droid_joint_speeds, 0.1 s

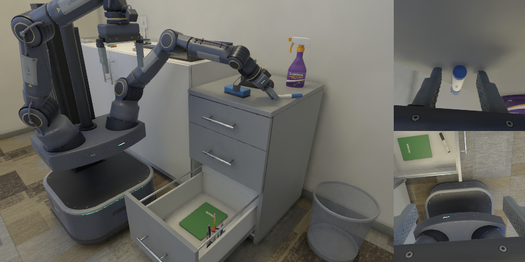R joints -42 33 -6 46 -14 112 32, 444 -29 884, 0 0 -100, 0 -100 0, 110. L joints 6 41 -8 52 -52 53 58, 678 501 718, 42 57 -70, -81 59 0, 44. Torso joints 131. Camera 1157 -440 1041, -63 64 -43, 72 70 -1

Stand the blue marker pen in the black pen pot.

[0.00, 0.00, 0.00, 0.00, 0.00, 0.00, 0.00, 0.00, 0.00, 0.00, 0.00, 0.00, 0.00, 0.00, 0.00, 0.96, 0.000]
